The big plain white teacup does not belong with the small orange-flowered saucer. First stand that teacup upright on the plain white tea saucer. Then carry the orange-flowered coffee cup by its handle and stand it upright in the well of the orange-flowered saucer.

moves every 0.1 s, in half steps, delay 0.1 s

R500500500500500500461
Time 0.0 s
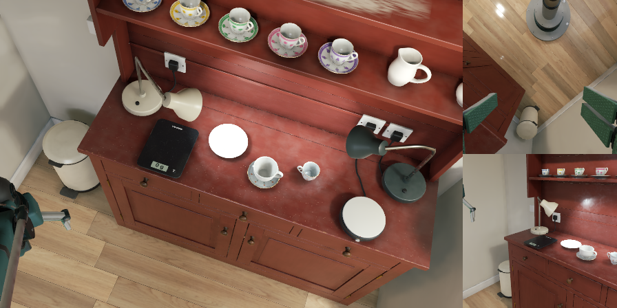C561 R388809345500600500410500456164e428656214

R518504508496494498500
R546508521491486496500
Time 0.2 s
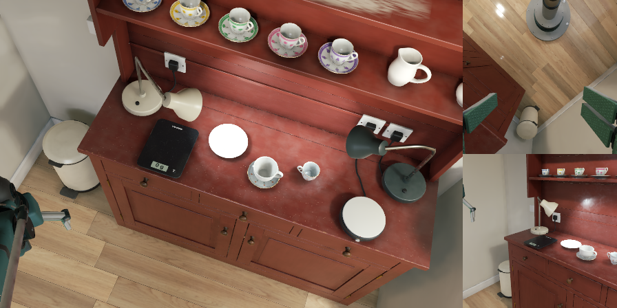C561 R388809346500600500410500456164e428656214

R571512532488478492500
R587514540485474489500
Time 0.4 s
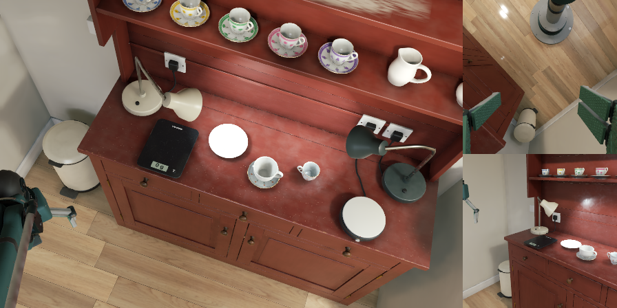C561 R395810348501600496414499450144e427656217

R595516543484472486500
R596516546485470484500
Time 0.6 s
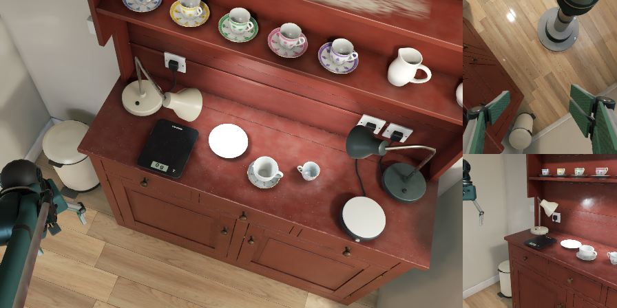C561 R405812353505599491419499441125e427657224

R595516543488470483500
R597518544489470482500
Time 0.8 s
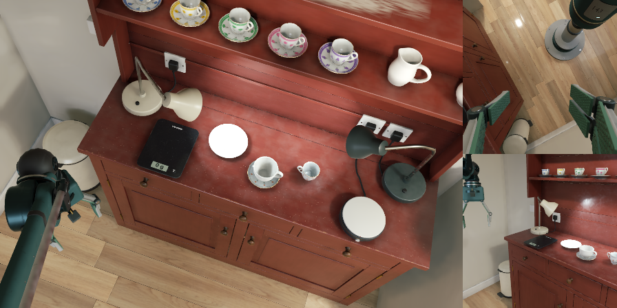C561 R415814358510599486427498432125e426658232

R597516544489470482500
R596516546489470480500
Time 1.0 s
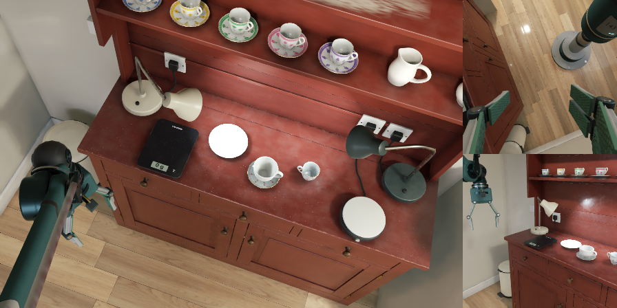C561 R426816362517597484435498424125e427660240

R597516544491470481500
R597516544494470480500
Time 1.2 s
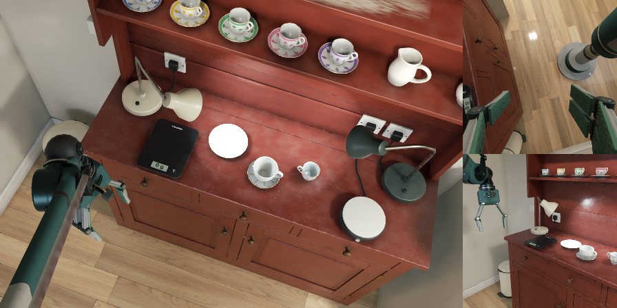C561 R436818367524595482444498417125e427661247

R597516544494470480500
R596516546494468480500
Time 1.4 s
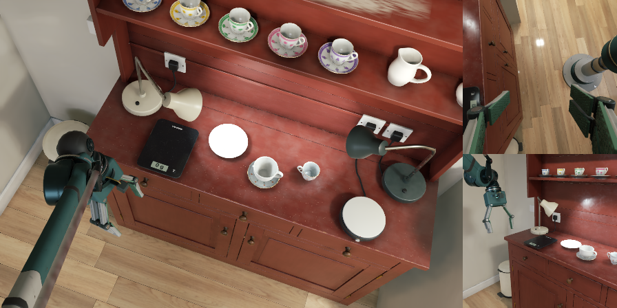C561 R447820372531593482454499411125e428663252

R598514546497468479500
R597514544498470479500
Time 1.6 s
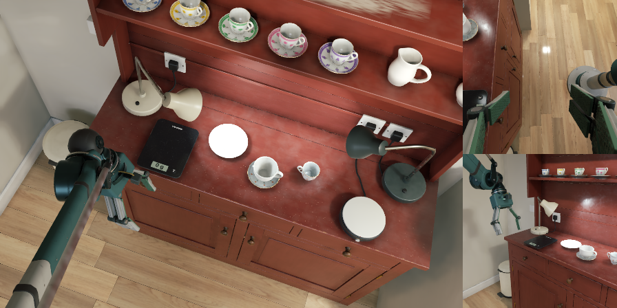C561 R458822377539591484465498406125e430665258

R596516546498468479500
R596516546498468479500
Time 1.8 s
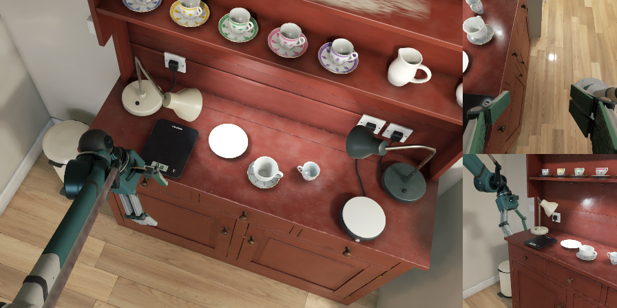C561 R468823382546588487475499403125e431667262

R594514545501468478500
R594514545503468479500
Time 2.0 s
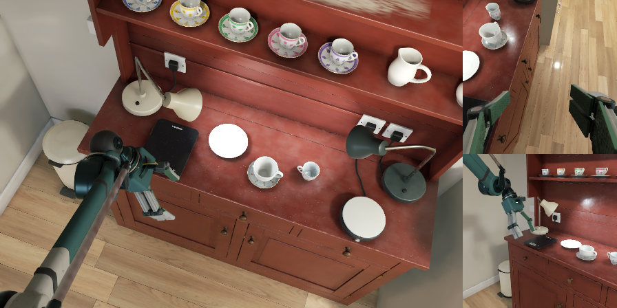C561 R479825387552585492487498401125e433668266

R596514546503468479500
R596516546503470479500
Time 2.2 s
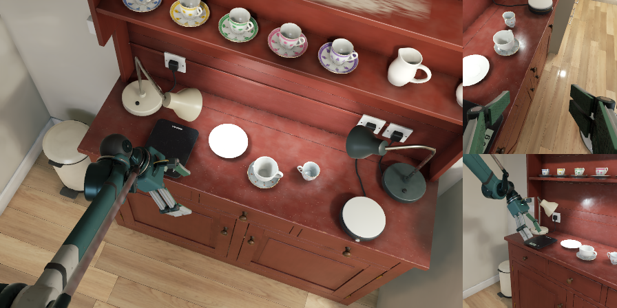C561 R489827392558581498499499400125e435670269

R596516546505468480500
R594514545505468480500
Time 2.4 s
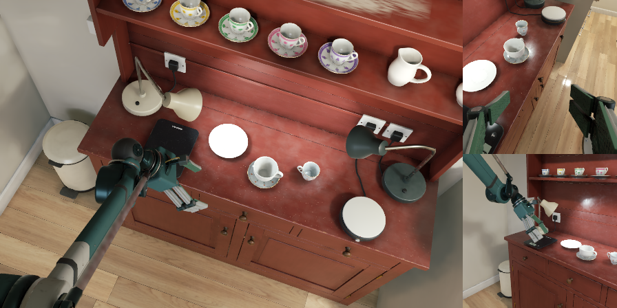C561 R500829397563577505510499400125e438672272

R594512545506468481500
R593516547508468482500
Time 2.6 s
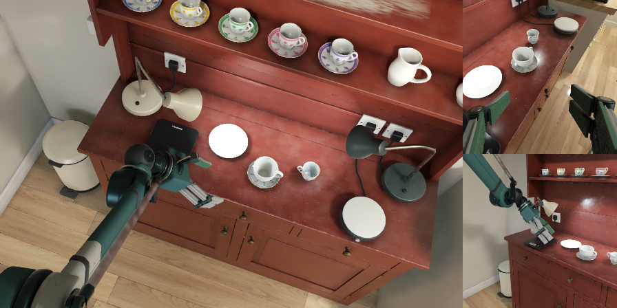C561 R511830401567573514521499402125e441673275

R595514543510468483500
R594516545510468483500
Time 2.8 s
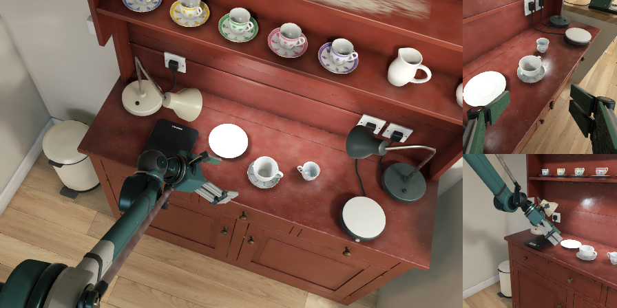C561 R521832406569569523533499405125e445675278

R592522544509470484500
R588532544508474486500
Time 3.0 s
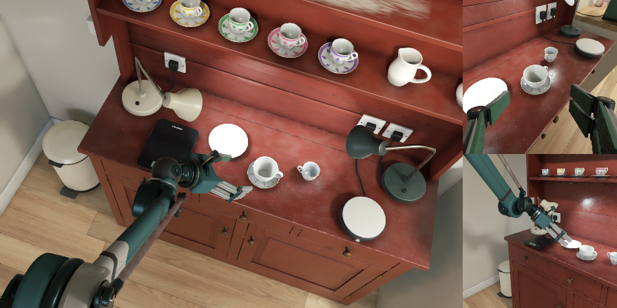C561 R532834411570564533543499410125e450677280

R575538538507482490500
R556542532505490494500
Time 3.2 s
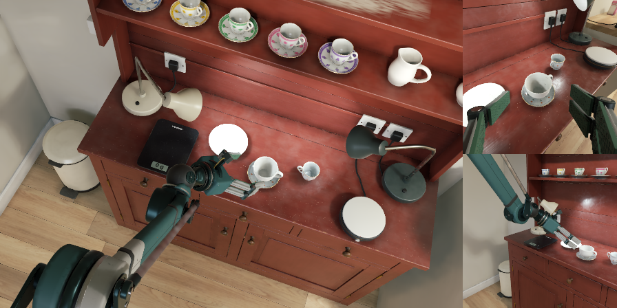C561 R541838416569560540551499414125e455681284

R530532520
R512514508503498499500
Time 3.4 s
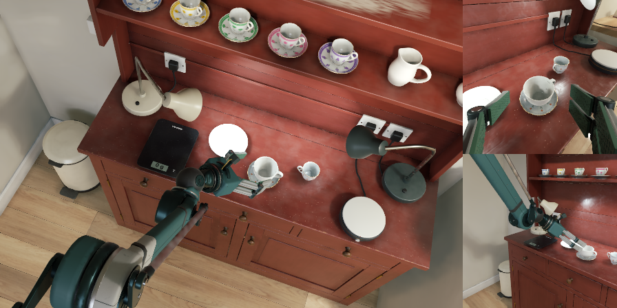C561 R546843419569558543553499415125e460685289

hold
hold
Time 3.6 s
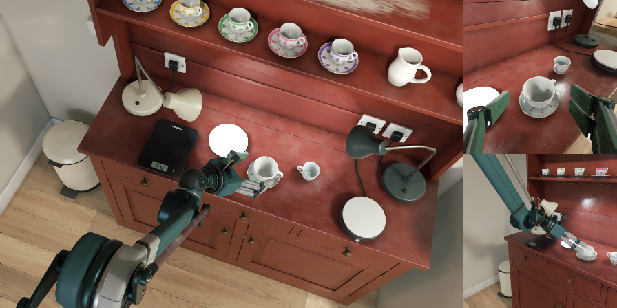C561 R547844419569557544553500416125e461687291

hold
hold
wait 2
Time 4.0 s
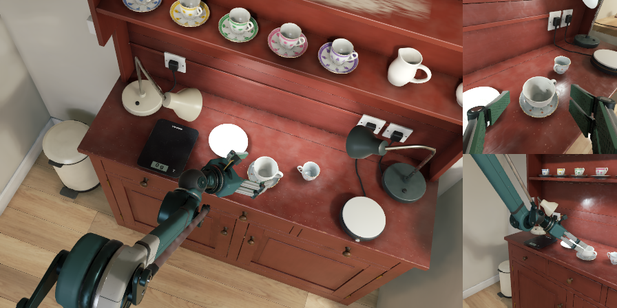C561 R547844419569557544554500416125e461686291

hold
R514512513
R531526523
R541536530
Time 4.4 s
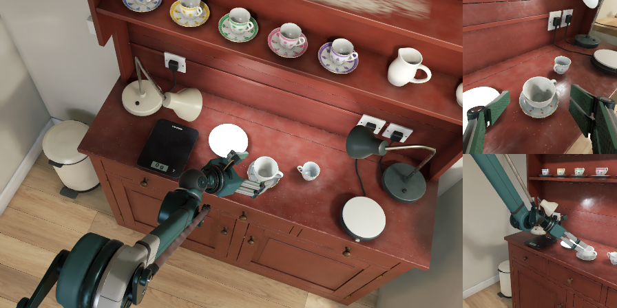C561 R548844420569557544554500416125e462687292

R540532527
R534526522
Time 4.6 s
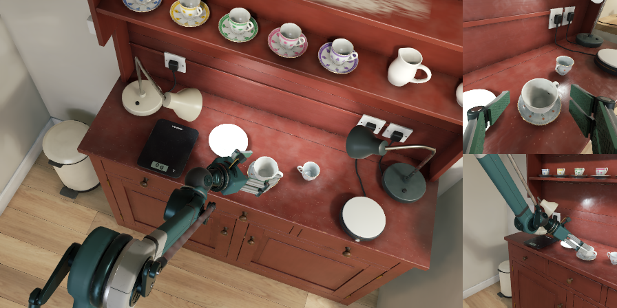C561 R552848424569557544553500415125e465691296

R524518515
R510508507
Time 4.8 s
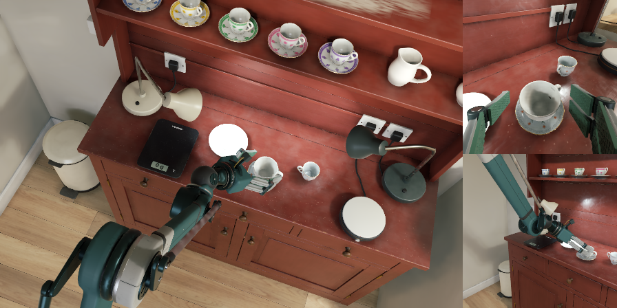C561 R556852426569557544553500415125e467695299

hold
hold
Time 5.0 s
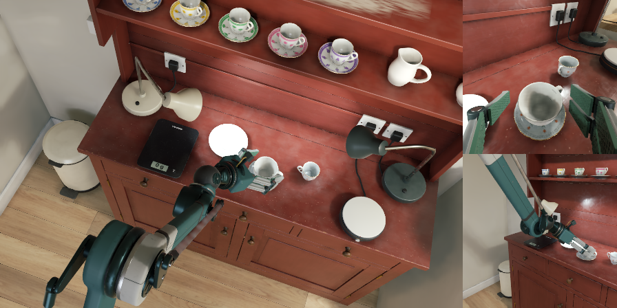C561 R558853427569557544553500416125e468696300

R500500500500500500460
R500500500500500500460
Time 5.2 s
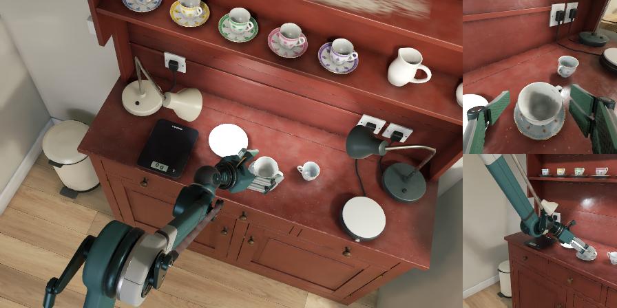C561 R558853427569557544554500416125e468696299

R500500500500500500460
hold
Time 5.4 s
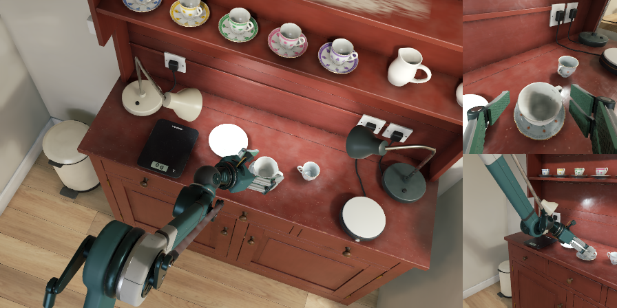C561 R558853427569557544554500416125e468696300

R500500500500500500465
hold
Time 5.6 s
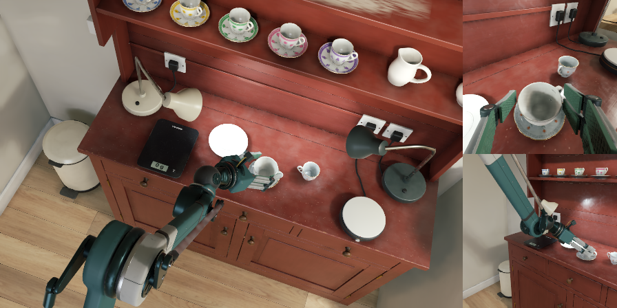C561 R558853427569557544554500416090e468696300

hold
hold
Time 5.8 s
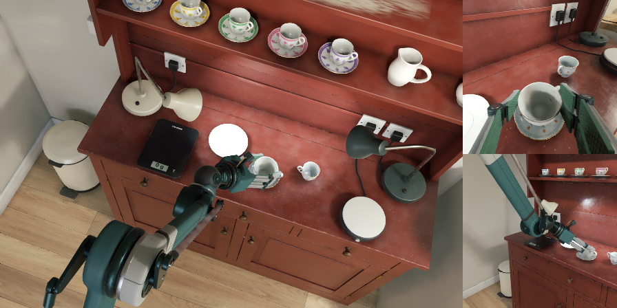C561 R558853427569557544554500416084e468696299

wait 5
R502502501
hold
hold
R500476500
R499452502
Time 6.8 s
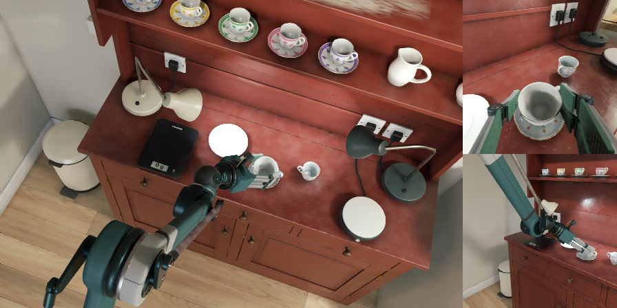C561 R558853427569557544554500416084e468696299

R492444507
R486456516
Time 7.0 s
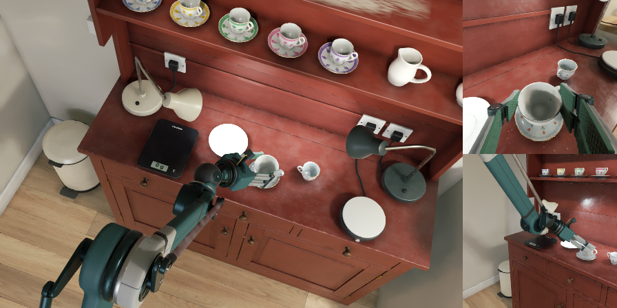C561 R558847427569558543553500415084e467693296

R491474511
R497492503
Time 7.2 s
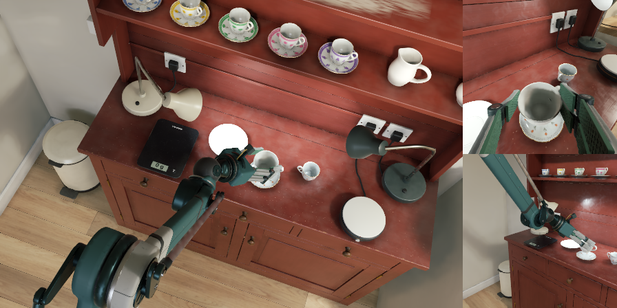C561 R556842429569559543553500415084e465690294

hold
hold
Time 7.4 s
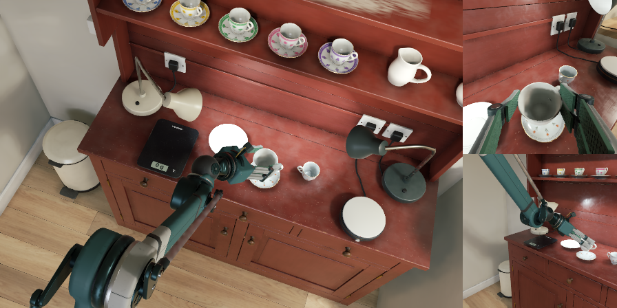C561 R556841429569558544553500415084e465690294

R479500521500494500500
R457500546500488500500
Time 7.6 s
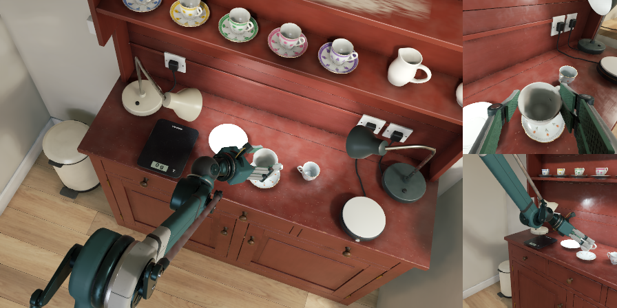C561 R556841429569557544554500416084e465690294

R441500561500484500500
R434500569500480500500
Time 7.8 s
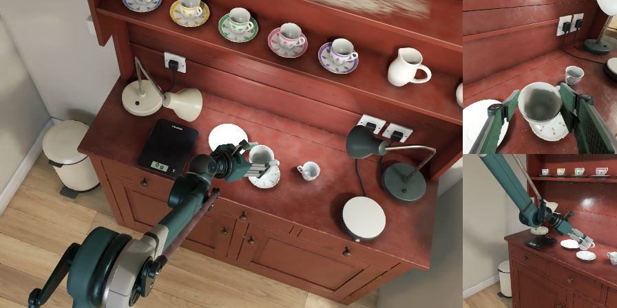C561 R551841434567557547557500418084e463691295

R428498573500478500500
R429500573502478501500
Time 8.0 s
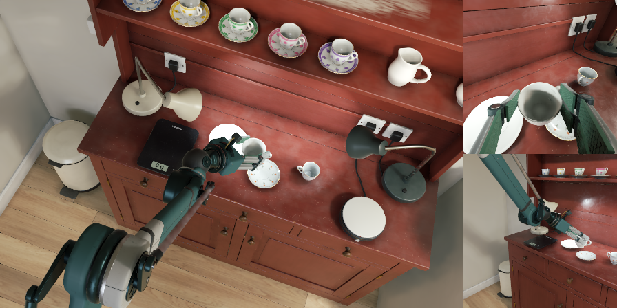C561 R544841442564558551562499422084e461692297

R431504570502478501500
R435512565502480501500
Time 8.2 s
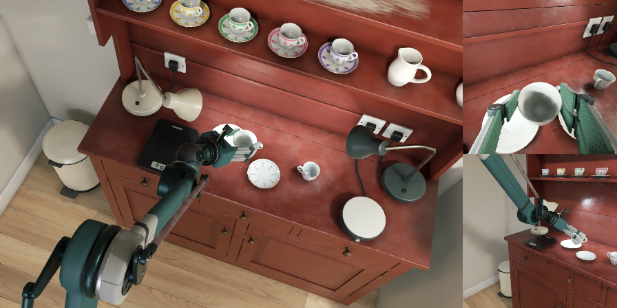C561 R536841450560558555568499427084e459693300

R454526547502484501500
R476534524502490501500
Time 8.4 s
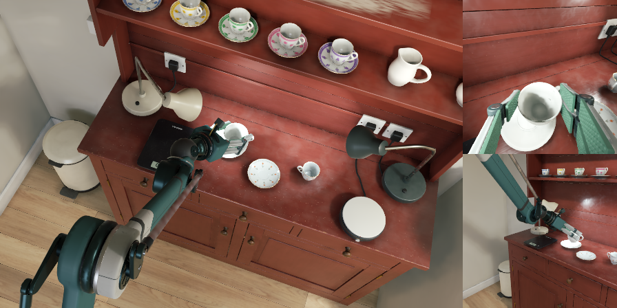C561 R529843457556558559573499432084e457695302

R491524509
hold
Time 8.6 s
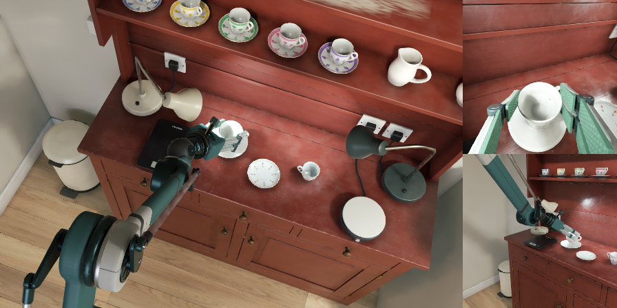C561 R526846460554557562575499434084e457698305

hold
R501498498
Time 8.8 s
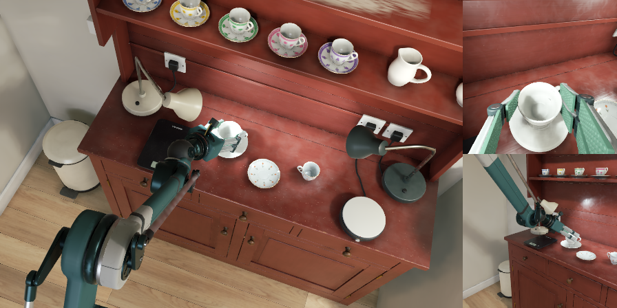C561 R526848461554557562576500435084e457698306

hold
hold
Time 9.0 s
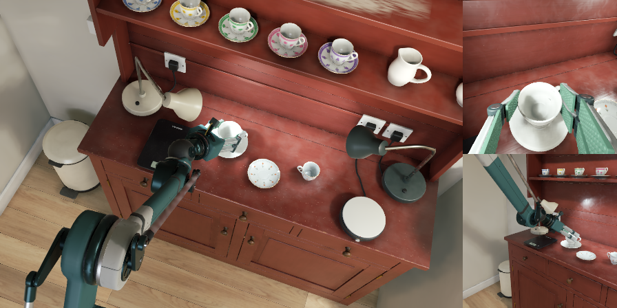C561 R526848461553557562576500435084e457698306

R500512500
R500524500
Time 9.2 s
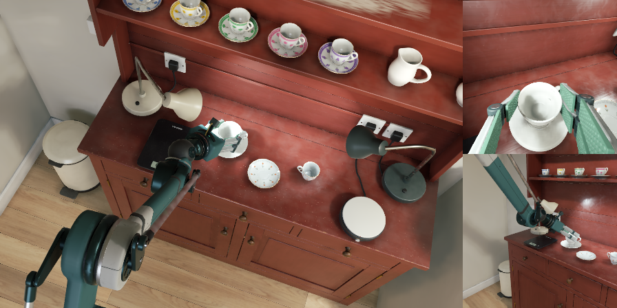C561 R526848460553557562576500435084e457698306

R500524500
R499518497499500502528
